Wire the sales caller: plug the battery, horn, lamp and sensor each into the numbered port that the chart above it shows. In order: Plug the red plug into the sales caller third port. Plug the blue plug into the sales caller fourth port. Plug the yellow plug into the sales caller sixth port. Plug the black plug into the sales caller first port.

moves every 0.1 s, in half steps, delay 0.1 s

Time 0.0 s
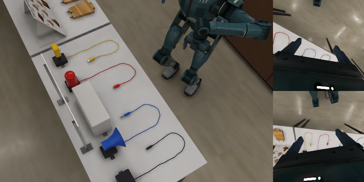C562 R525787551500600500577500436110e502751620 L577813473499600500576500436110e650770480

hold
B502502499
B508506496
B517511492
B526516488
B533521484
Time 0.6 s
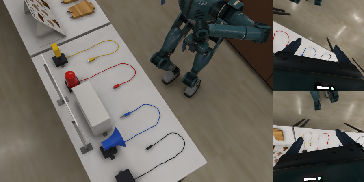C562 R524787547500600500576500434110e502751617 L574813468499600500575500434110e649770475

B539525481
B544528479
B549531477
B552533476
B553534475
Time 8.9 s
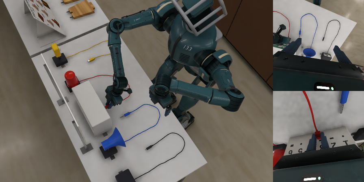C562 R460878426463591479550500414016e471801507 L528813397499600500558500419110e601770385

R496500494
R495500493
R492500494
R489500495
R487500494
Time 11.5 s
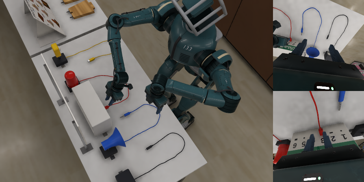C562 R461869430463591479551501414029e470795513 L519825401490599494556501417072e597772385

R470494599e477484595 L439584531486504520500
R469498598500500500500e481490600 L441582531486504520500
R467502597e487498600 L441580531488504521500
R463502595499500502511e494502601 L440582529488504521500
R461504595498500504500e500506602 L440582529488504521500
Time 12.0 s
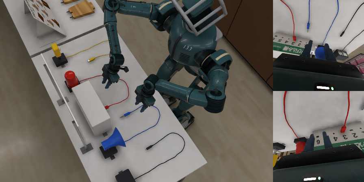C562 R453867457463590479551500414029e464791539 L503847410472595483553500415041e582776386

R460506594498498504500e507510601 L441578530488504521500
R460508594498498504500e513528608 L445572527489504519500
R460506594497500505500e519542609 L456558523490504515500
R458506593497500505500e529536607 L471538515495504511500
R459506591497498505500e538538602 L483520507497502507500
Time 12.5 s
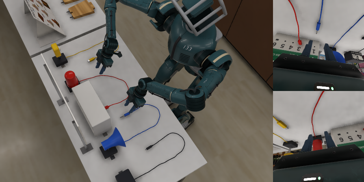C562 R442868483459588476552500414040e467797569 L488868417456586475550500413041e564784391

R459506591498498504500e545544597
R459506591498500504500e549534583
R462504584497500505500
R470502563
R479502543499500502500
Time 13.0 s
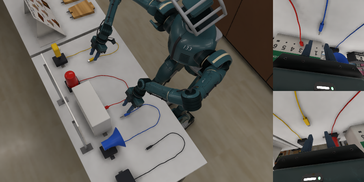C562 R430869509456586473553500415040e479807593 L486870419454585474549500413041e562786392

R489502523
hold
hold
hold
R499510502501500498500 L500512500501500498500
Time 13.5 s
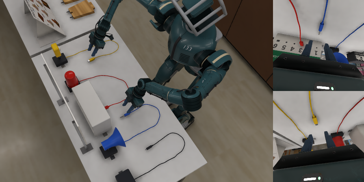C562 R427870515455585472553500415040e483809598 L486870418454585474549500413041e562786392

R499524502504500495500 L502526501503500495500
R496544503506500492500 L502546501507500490500
R493560505508500488500 L504562502509500486500
R496566505507498490500 L504568502506500487500
R498560504505498494500 L502562501503500493500
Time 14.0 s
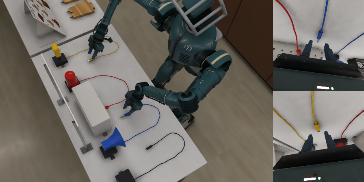C562 R426881516462589477553501415040e479809594 L486882419461589478549500413041e559791392

R498542504504500497500 L502544501504500497500
R500524500 L502526501
R500512500 L500512500
hold
hold
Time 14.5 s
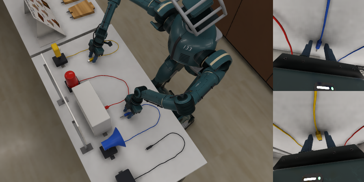C562 R426889516463591478554501416040e477810590 L487891419463591480549501413041e556798392

R500498500500500500460 L500500500500500500460
hold
hold
hold
hold
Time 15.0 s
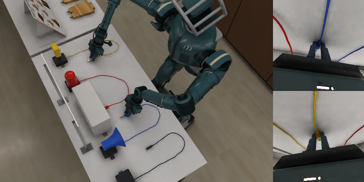C562 R426889516463591478554501416015e477810591 L487891419463591480549501413015e556798392

hold
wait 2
L500488500
L500472500
L498448504e507464503
L490432511e504454511
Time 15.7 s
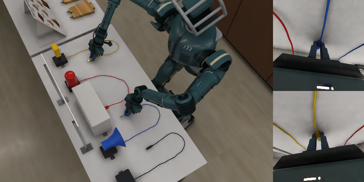C562 R426889516463591478554501416015e477810591 L487888419463591480549501413013e557797392

L471434528
R500502500 L451448547
L438470559
L433488566
L434496564500498500500
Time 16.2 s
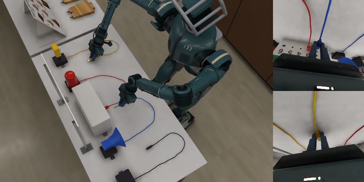C562 R426889516463590478554501416015e477810590 L477873428463591480549500413013e551789400

L440502556
L455522534
L468540511
L476536495
L482520491
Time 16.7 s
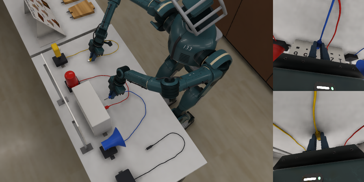C562 R426889516463590478554501416015e477810591 L462877440464591479550500413013e539797413

L490508493
hold
hold
hold
hold
L495500496
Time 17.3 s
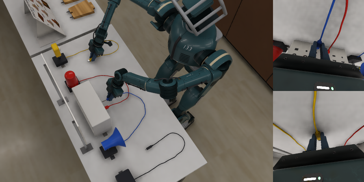C562 R426889516463590478554501416015e477810591 L460880439463591479550500413013e538800414

L492500494501500498500
L490500493
L488500492
L486500493
L487500494
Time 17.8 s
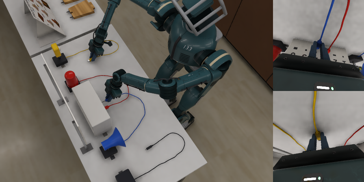C562 R426889516463590478554501416015e477810591 L458880437464591479550500413013e538801414

L485500490
L479500488
L477500489
L475500488
L471500486
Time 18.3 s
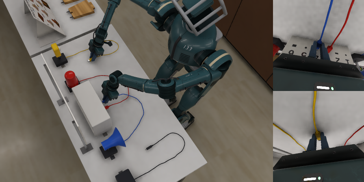C562 R426889516463590478554501416015e477810590 L454880434465591479550500414013e536803416

L469498485
L475498488500502504500
L487498496
L496498500
L503498504
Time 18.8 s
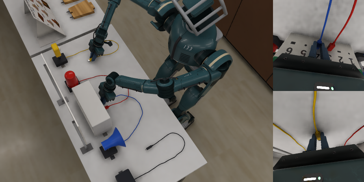C562 R426889516463590478554501416015e477810590 L450880432466592480550500414013e535806418

L504498506
L504498506
hold
hold
L504498506500500500514
hold
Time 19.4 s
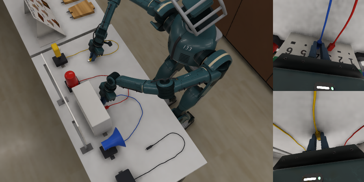C562 R426889516463590478554501416015e477810591 L450880432464591479550500413013e536805417

hold
hold
R500496500 L503496499
R501484498 L509486504
R503468490 L521470508
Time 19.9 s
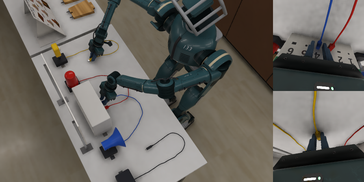C562 R426889516464591478554501416015e477810591 L451880433464591479550500413027e536804417

R509454477 L535454506e518450480
R519458456500502500500 L550454488
R530474432 L563468461
R537488418500502500500 L567484439
R540496413 L569494429
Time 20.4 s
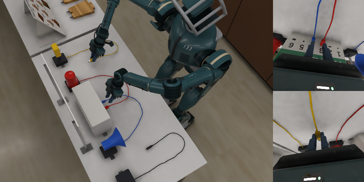C562 R430880506463590478553501415015e474807586 L462869431463591479550500413027e543793408

R539498414500502500500 L568498426500500500513
R539498414 L568500424499500502500
R539498414498502499500 L568502424497500501500
R538496412e477492414 L567504425496500503500
R535496413500502500500e481492409 L565506425498500504500
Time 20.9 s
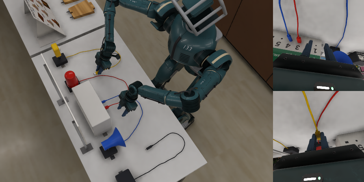C562 R441879482463591479551501414015e464805565 L481868410462590479550501413040e563788390

R532498411e488496405 L565506425498500504500
R517500417e494500415 L565506425496500505500e590520456
R494502429e498504430 L565506425496500505500e595532459
R482502445 L565506425497500505500e600538466
R482502467 L565506425498500504500e598536476
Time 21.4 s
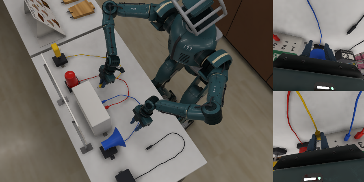C562 R447879459463591480550501414015e461805541 L500870389458588476550500413040e587792378

R488500483 L563506428498500504500
R494500495 L556506434497500505500e583530493
L545504448e568530497
R500500500500502500500 L530502465497498501500
R500500500 L516502481
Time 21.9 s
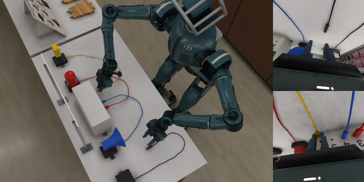C562 R444879454463591479550501414015e462805537 L516872371454585475549501413040e611801374

L507502495500500500500
L501500498
hold
hold
R497498496 L502510501501498498500
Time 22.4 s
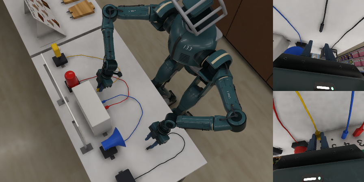C562 R444879454463591480550501413015e462805537 L518872368454585474550501413040e614802374

R496496494500498500500 L502524501503498495500
R496498494 L503544499505496489500
R495500493 L504558500507496486500
R492500494 L506562501505496489500
R488500492 L504558500503496493500
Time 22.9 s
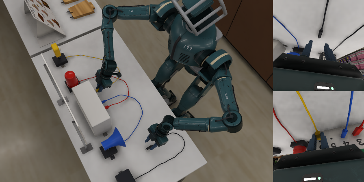C562 R443879452463591479550501414015e462805536 L519881368461589476552500415040e609804374

R486500491 L500542500
R482500491499500502500 L497524501500500500460
R478500490 L500510500
R477500489
R478502490
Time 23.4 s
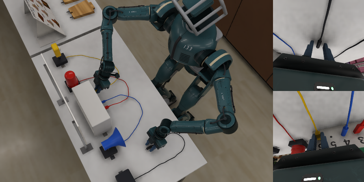C562 R441878451464591479551500414015e462806534 L519890369464590477553499415028e605807373

L498502499
R492500498
R499500502
R501500503
hold
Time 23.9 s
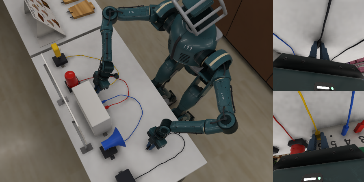C562 R440878450463591479551500414015e462806534 L519890368464590477553499415011e605807373

hold
R501500503500500500513
hold
hold
hold
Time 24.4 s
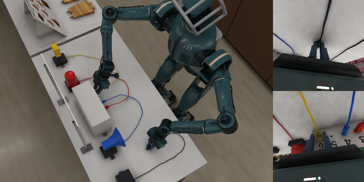C562 R440878451463590479550500414028e462806535 L519890368464590477553499415011e605807373

R503496499 L500494500
R507488503 L499482502
R515474510e500480509 L491466509e499480502
R524458514e501472516 L477452525
R537450520501500498536e502468523 L459456545501502498500
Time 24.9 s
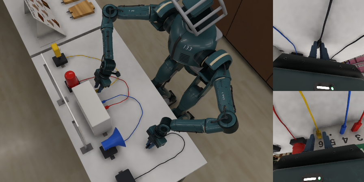C562 R443874452463590479551500414028e462804536 L518885370464590477553499415011e606805373

R549444528 L443476564
R552446529 L433490575500502500500
R551456529 L430496577
R542468524 L430496577502502501500
R528480516500500500500 L431496580502504501500e416494527
